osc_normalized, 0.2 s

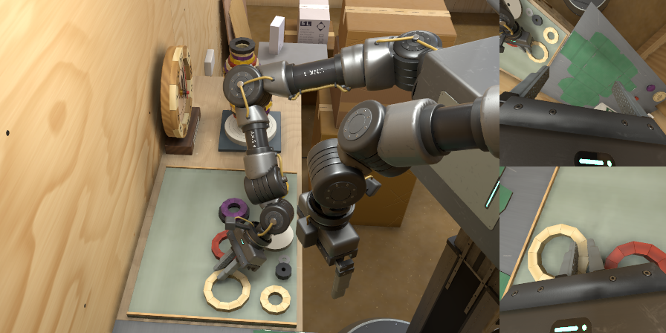R 547 -215 32, 71 1 -71, 1 -100 0, 17. L 454 60 396, 0 0 -100, 0 100 0, 110. Base. Camera 741 461 1091, -26 -66 -70, -93 37 0

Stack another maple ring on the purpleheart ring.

[-0.007, -0.004, 0.048, 0.000, 0.000, 0.000, 1.00, 0.000, 0.000, 0.000, 0.000, 0.000, 0.000, -1.00, 0.000, 0.000, 0.000]
